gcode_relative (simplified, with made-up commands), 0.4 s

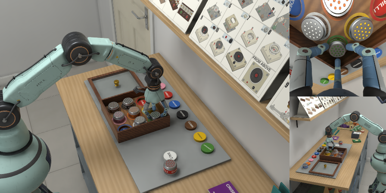R 617 -32 935, 1 0 -100, 96 27 1, 51, tips 0 -35 147, 28 16 146, -29 17 147. Base. Camera 123 -1206 2052, 28 73 -62, 92 -39 -5

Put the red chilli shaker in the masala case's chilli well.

G91 G1 X-11.6 Y-50.4 Z35.3 A0.4 B0.1 C2.8 S57.4
M100 (index) 1.0 0.3 0.0
